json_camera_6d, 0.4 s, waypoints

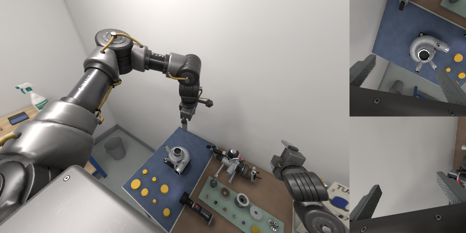R 448 161 548, 40 -18 90, -22 93 28, 100. L 75 21 653, 9 63 77, -40 73 -55, 110. Base. Camera 822, 0 -75 -67
{"right": {"position": [0.448, 0.161, 0.548], "rotation": [0.887, 0.316, -0.338, -0.224, 0.932, 0.283], "gripper": 0.100}, "left": {"position": [0.075, 0.021, 0.653], "rotation": [0.911, 0.262, -0.317, -0.402, 0.728, -0.555], "gripper": 0.110}, "base": [0.000, 0.000, 0.000]}

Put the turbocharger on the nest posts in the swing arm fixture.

{"right": {"position": [0.447, 0.160, 0.547], "rotation": [0.887, 0.315, -0.338, -0.223, 0.932, 0.284], "gripper": 0.100}, "left": {"position": [0.074, 0.021, 0.652], "rotation": [0.911, 0.262, -0.317, -0.402, 0.730, -0.553], "gripper": 0.110}, "base": [0.030, -0.002, -0.142]}
